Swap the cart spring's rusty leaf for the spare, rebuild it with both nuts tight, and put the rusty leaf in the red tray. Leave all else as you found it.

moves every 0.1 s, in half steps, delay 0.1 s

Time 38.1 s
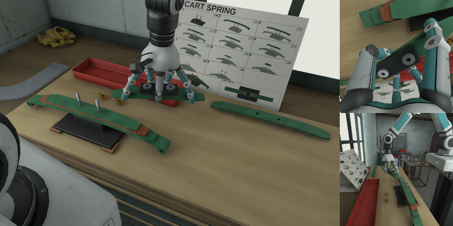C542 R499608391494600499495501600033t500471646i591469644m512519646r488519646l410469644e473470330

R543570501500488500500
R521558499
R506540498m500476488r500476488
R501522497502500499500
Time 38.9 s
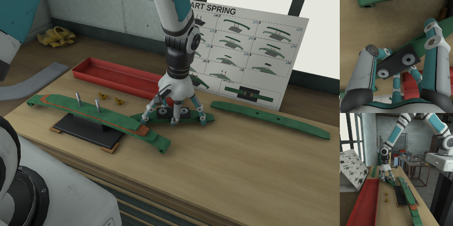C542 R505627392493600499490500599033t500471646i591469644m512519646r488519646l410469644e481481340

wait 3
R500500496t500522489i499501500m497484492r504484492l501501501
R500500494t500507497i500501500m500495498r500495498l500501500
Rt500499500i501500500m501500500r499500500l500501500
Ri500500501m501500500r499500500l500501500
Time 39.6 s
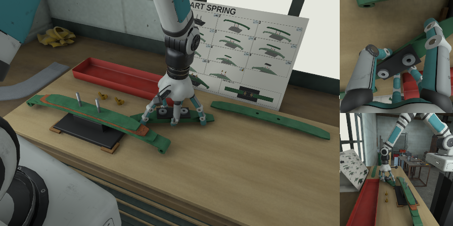C542 R505627392494600499490500599034t500471646i591469644m512520646r488520646l410469644e481481340

R500500496t500499500i499500500r499500500l501500500
Rt500499500i499500500m501500500r498500500l501500500
R500500496t500497500m503501500r497501500l500500501
R500498496t500493500i509498495m508507500r492507500l492498496
R500498496t500490500i514497492m512512500r489511500l485496491
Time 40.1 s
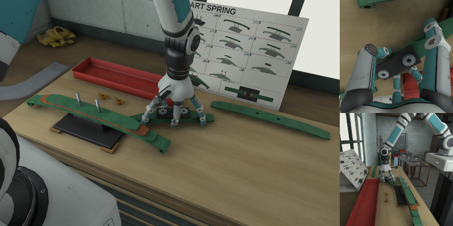C542 R505627392494600499490500599041t500468647i591469644m513522646r486522646l409469644e481482340

R500498496t500493500i513497492m511511500l485496491
R500498496t500497500i512497491m505506500r496505500l485496490
R500492496t500501500i509498493m501501500l491498493
R501470497i507498494l495499495
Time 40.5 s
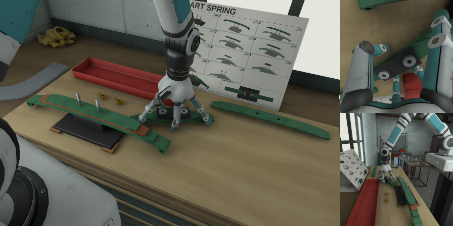C542 R505627391494600499490500599064t500460647i606465635m524533646r477532646l391464633e481481339

R501442497i504499496l496499497
R501420497499500498500
R499410496499500498500i503499497
R486420497501504497500i502499498
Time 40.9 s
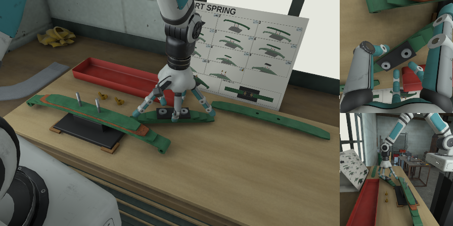C542 R505614391494600499490500599063t500461647i609465633m523532646r477532646l388464630e476473332

R471438496501508497500
R444460493499514498500i504499496
R420474491499520498500i504499496
R402480487499524498500
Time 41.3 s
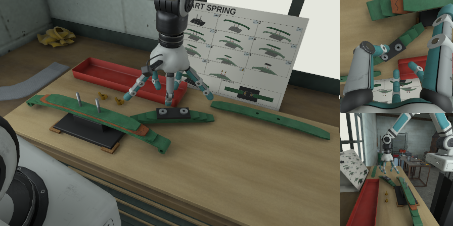C542 R496603390496600500498500600063t500461647i609464633m523532646r477532646l387463629e468465326

R393478486499528498500i503499498
R388478486499530498500
R388480486499528498500i503499497
R388484486500528500500
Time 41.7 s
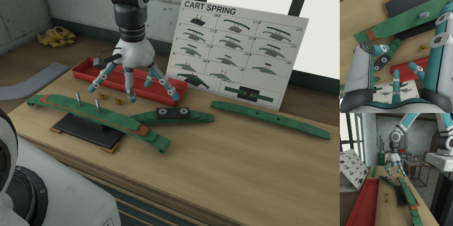C542 R473599388499600500518500598063t500461647i611464631m523532646r477532646l387463629e457460320

R391490487500528500500
R407496490500526500500
R426502491500520500500
R453518494500512500500
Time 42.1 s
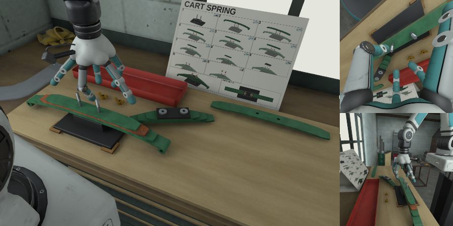C542 R452597386501600500537500593063t500461647i613463629m523532646r477532646l387463629e449459317

R477536496499506503500
R492552496499502503500
R499558498
R501556497
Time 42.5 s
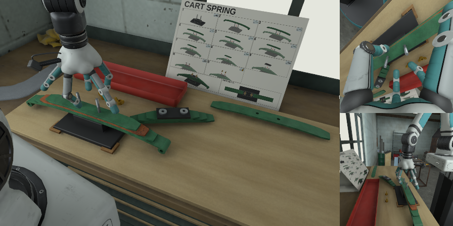C542 R447606385500600499541501591063t500461647i613463629m523532646r477532646l387463629e448463325

R501548497
R501526497
hold
R501498497
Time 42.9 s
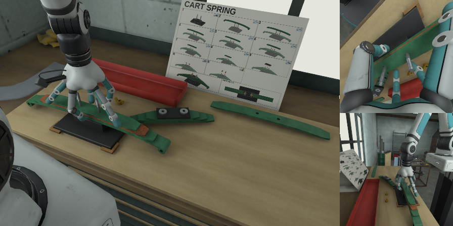C542 R447614385500600499541501591063t500461647i613463629m523532646r477532646l387463629e448466330

hold
Rt500502500m499499500r501499500
R501500497502500499500t500505500m497497500r503497500
R500502496t500505500
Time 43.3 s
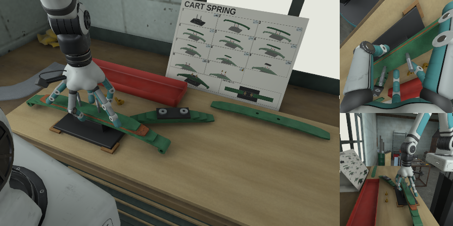C542 R447614385500600499541500591061t500462647i613463629m523532646r477532646l387463629e448466330

R500502496t500505500m498497500r502497500
Rt500505500m498496500r502496500
Rt500505500m498496500r502496500
Rt500505500m498497500r502497500
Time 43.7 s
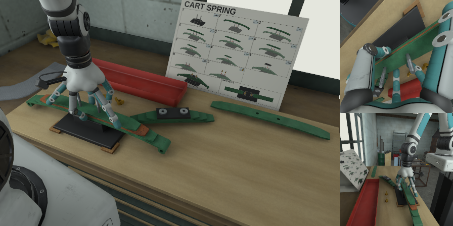C542 R447615385500600500541500591050t500469647i613463629m520528646r480528646l387463629e448466330

Rt500501500m497497500r503497500
Rt500499499m497497500r503497500
Rm497497500r503497500
Rm498496500r502496500
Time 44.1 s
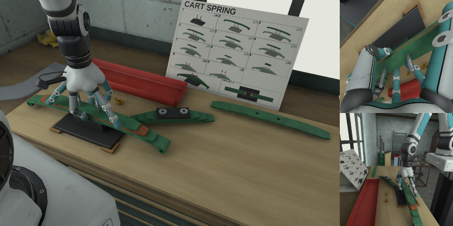C542 R447615385500600500541500591043t500469646i613463629m517524646r483524646l387463629e448466330

Rm498496500r502496500
Rt500499500m498496500r502496500
Rm497496500r503496500
Rt500509497i498501502m495494497r505494497l502501502
Rt500519492i494502505m491487492r509487492l505502505
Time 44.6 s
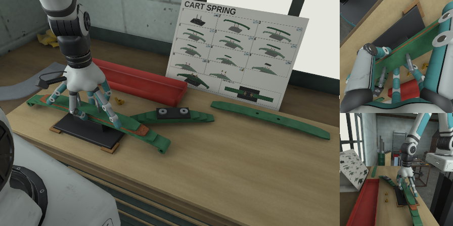C542 R447615385500600500541500591037t500469646i612463629m514520647r486520647l387463629e448466330

Rt500526487m487482487r513482487l506502505
Rt500524487i494502505m489482488r511482488l506502505
Rt500524487i494502505m490481488r510481488l506502505
Ri494502505l506502505
